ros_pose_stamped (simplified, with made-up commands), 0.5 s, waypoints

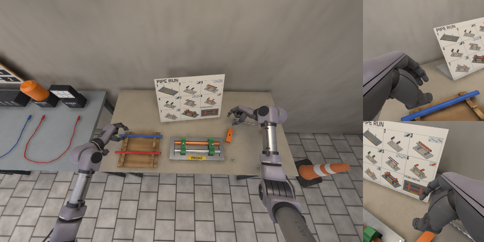R 592 -292 153, -16 48 -86, 98 18 -9, 26, tips 15 18 124, 23 74 126, 5 43 74, -11 40 66, -27 38 59. L 507 311 153, 27 -47 -84, -95 0 -31, 25, tips 15 -27 124, 22 -67 126, 5 -67 125, -11 -40 66, -27 -37 59. Base. Head 0 63. Camera 223 0 853, 46 0 -89, 0 -100 0
right_pose: {position: {x: 0.5917, y: -0.2923, z: 0.1530}, orientation: {x: -0.627, y: -0.734, z: -0.134, w: 0.225}}
right_gripper: {position: 0.0260}
right_thumb: {thumb_x: 0.0150, thumb_y: 0.0177, thumb_z: 0.1244}
right_index: {index_x: 0.0229, index_y: 0.0743, index_z: 0.1258}
right_middle: {middle_x: 0.0050, middle_y: 0.0431, middle_z: 0.0738}
right_ring: {ring_x: -0.0113, ring_y: 0.0398, ring_z: 0.0657}
right_little: {little_x: -0.0271, little_y: 0.0377, little_z: 0.0594}
left_pose: {position: {x: 0.5074, y: 0.3107, z: 0.1528}, orientation: {x: 0.649, y: -0.706, z: 0.277, w: 0.062}}
left_gripper: {position: 0.0250}
left_thumb: {thumb_x: 0.0146, thumb_y: -0.0268, thumb_z: 0.1244}
left_index: {index_x: 0.0222, index_y: -0.0669, index_z: 0.1257}
left_middle: {middle_x: 0.0050, middle_y: -0.0669, middle_z: 0.1251}
left_ring: {ring_x: -0.0113, ring_y: -0.0401, ring_z: 0.0663}
left_little: {little_x: -0.0270, little_y: -0.0375, little_z: 0.0594}
base: {forward: 0.0000, left: 0.0000, turn_left: 0.000}
head: {pan: -0.001, tilt: 1.099}

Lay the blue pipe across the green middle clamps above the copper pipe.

right_pose: {position: {x: 0.5914, y: -0.2926, z: 0.1534}, orientation: {x: -0.621, y: -0.738, z: -0.132, w: 0.229}}
right_thumb: {thumb_x: 0.0151, thumb_y: 0.0173, thumb_z: 0.1244}
right_index: {index_x: 0.0228, index_y: 0.0742, index_z: 0.1258}
right_middle: {middle_x: 0.0050, middle_y: 0.0435, middle_z: 0.0736}
right_ring: {ring_x: -0.0113, ring_y: 0.0398, ring_z: 0.0656}
right_little: {little_x: -0.0273, little_y: 0.0378, little_z: 0.0593}
left_pose: {position: {x: 0.5074, y: 0.3098, z: 0.1523}, orientation: {x: 0.649, y: -0.706, z: 0.277, w: 0.062}}
left_gripper: {position: 0.0249}
left_thumb: {thumb_x: 0.0146, thumb_y: -0.0266, thumb_z: 0.1244}
left_index: {index_x: 0.0222, index_y: -0.0664, index_z: 0.1254}
left_middle: {middle_x: 0.0050, middle_y: -0.0667, middle_z: 0.1252}
left_ring: {ring_x: -0.0114, ring_y: -0.0399, ring_z: 0.0653}
left_little: {little_x: -0.0271, little_y: -0.0374, little_z: 0.0587}
base: {forward: 0.0030, left: 0.0059, turn_left: -0.016}
